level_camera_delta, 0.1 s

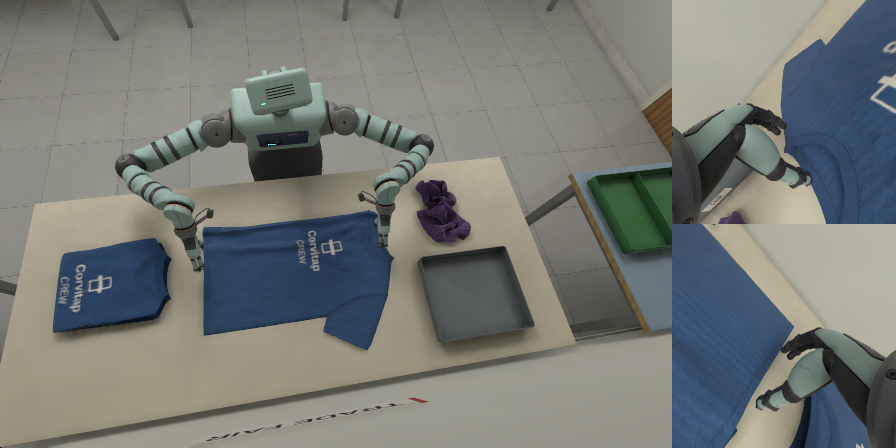R -384 1108 349, 0 100 1, 16 1 -99, 67, tips 12 -1 105, 18 79 106, 3 79 106. L 223 1108 444, 0 100 1, -16 -1 99, 68, tips 13 1 104, 18 -80 105, 3 -79 105. Base. Camera 1202, 6 92 40, 100 -6 0

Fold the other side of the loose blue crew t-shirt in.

R506502469499500500499t500500500i500500500m500500500 L504502468499500500501t500500500i500500500m500500500 B500500500
